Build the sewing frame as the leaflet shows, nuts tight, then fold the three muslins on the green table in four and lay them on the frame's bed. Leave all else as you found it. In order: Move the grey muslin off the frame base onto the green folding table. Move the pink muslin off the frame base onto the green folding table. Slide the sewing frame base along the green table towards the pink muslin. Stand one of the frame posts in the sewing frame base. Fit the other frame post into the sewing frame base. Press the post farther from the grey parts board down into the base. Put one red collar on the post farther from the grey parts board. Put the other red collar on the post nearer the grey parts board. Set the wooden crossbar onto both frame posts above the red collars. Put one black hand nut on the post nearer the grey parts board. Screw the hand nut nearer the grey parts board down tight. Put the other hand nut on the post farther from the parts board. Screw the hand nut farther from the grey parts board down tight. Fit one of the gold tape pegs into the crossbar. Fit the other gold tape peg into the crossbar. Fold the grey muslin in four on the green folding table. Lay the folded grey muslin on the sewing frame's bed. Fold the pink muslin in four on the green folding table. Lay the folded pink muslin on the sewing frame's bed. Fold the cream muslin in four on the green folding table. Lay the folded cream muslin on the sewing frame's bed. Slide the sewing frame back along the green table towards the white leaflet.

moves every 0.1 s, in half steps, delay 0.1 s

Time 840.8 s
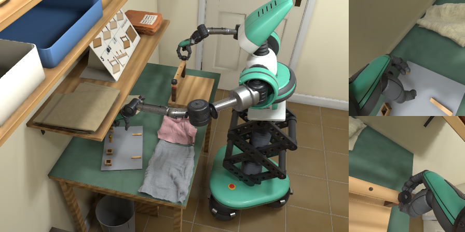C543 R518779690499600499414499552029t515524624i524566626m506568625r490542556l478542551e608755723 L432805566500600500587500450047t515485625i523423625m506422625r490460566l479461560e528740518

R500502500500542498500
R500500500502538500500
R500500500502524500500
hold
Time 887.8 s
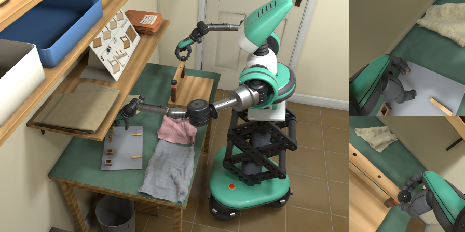C543 R517779689500600499400500507026t514526624i524567625m507568625r490541557l478541552e615749726 L432806565500600500587500450047t515484625i523423625m506422625r490460566l479461560e528740518

R503498506500526500500t508538483m498479491r500502499
R505498505502526500500
R505498505502522500500
R503498506500516500500t513538483
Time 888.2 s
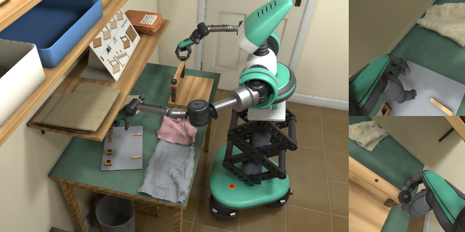C543 R517779689499600499403499524026t509526624i524566625m506569625r490543556l478542551e614750725 L432806565500600500587500450047t515484625i523423625m506422625r490460566l479461560e528740517

R503498508500510500500
Rt516539483
hold
hold
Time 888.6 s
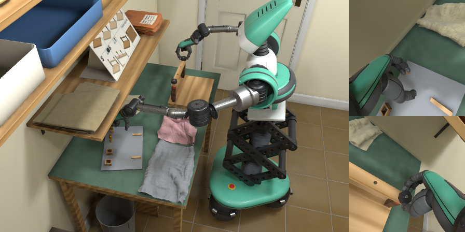C543 R517779689498600499404499530025t508526624i525566625m506568625r490543556l478542551e613751725 L432806565500600500587500450047t515485625i523423625m506422625r490460566l479461560e528740517

R503498504500508498500t517539483
R503500504500512498500
R503500506500514498500t518539482
R503498506502516500500
R503498506502518500500t519539482i496480493
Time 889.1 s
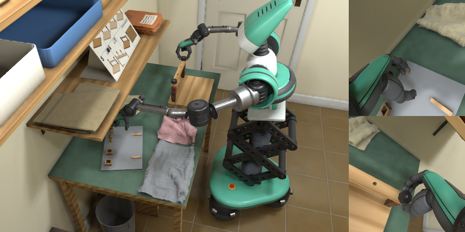C543 R517779689499600499406499534025t508526624i525566625m506569625r490543556l478542551e612751725 L432806565500600500587500450047t515484625i523423625m506422625r490460566l479461560e528740518

R503500506500518498500
R503500504500516498500t520540481i495479492
R502498500500514498500t516539482i494476491m500484493
hold
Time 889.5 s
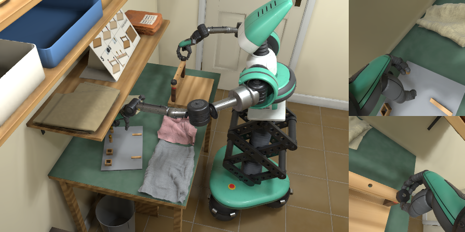C543 R518779690499600500410499543024t513527624i526568626m505564624r490543556l478542551e610752724 L432806566500600500586500450047t515484625i523423625m506422625r490460566l479461560e528740518

R500500500500506500500
hold
hold
Rt512537482i498473490m500491496
